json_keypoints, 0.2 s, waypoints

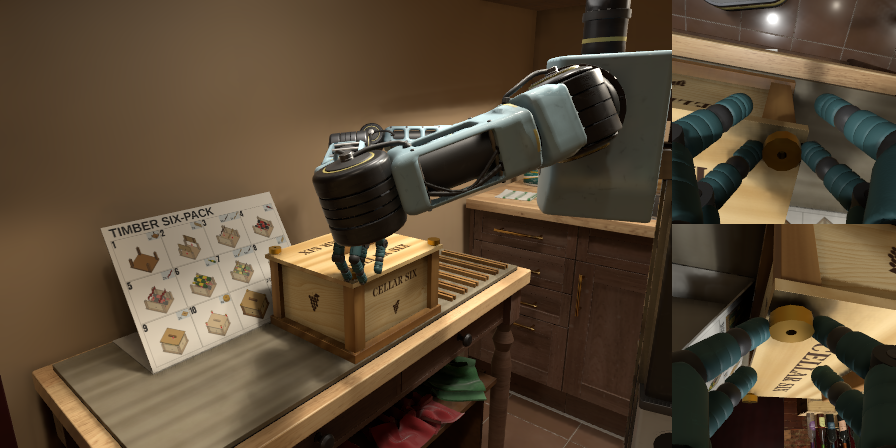R 586 -158 209, 0 56 -83, -100 0 0, 22, tips 19 -15 131, 19 24 133, -19 27 131, -19 -27 131. L 405 148 202, -8 1 -100, 8 100 0, 37, tips 19 27 131, 19 -27 131, -19 -21 133, -19 19 132. Base. Camera 16 906 533, 48 -83 -27, -87 -49 -3
{"right": {"points": [586.9, -225.1, 308.5, 607.6, -157.8, 209.1, 565.2, -158.0, 209.2], "thumb": [18.7, -15.1, 130.9], "index": [18.6, 23.5, 133.2], "middle": [-18.6, 26.9, 131.2], "ring": [-18.6, -27.0, 131.1]}, "left": {"points": [415.1, 147.1, 321.4, 407.3, 176.5, 201.8, 402.6, 119.2, 201.9], "thumb": [18.5, 26.6, 131.3], "index": [18.6, -27.1, 130.8], "middle": [-18.6, -21.5, 133.1], "ring": [-18.6, 19.1, 132.4]}, "base": [0.0, 0.0, 0.000]}

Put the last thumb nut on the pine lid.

{"right": {"points": [591.8, -223.9, 308.8, 608.4, -155.5, 209.0, 562.9, -159.8, 208.9], "thumb": [18.7, -16.9, 130.9], "index": [18.6, 26.6, 133.2], "middle": [-18.6, 30.4, 131.2], "ring": [-18.6, -30.5, 131.1]}, "left": {"points": [414.5, 147.0, 321.0, 406.7, 177.7, 201.4, 403.3, 117.1, 201.4], "thumb": [18.5, 27.5, 131.4], "index": [18.6, -28.2, 130.8], "middle": [-18.6, -24.0, 133.1], "ring": [-18.6, 20.5, 132.3]}, "base": [0.1, -0.3, 0.000]}
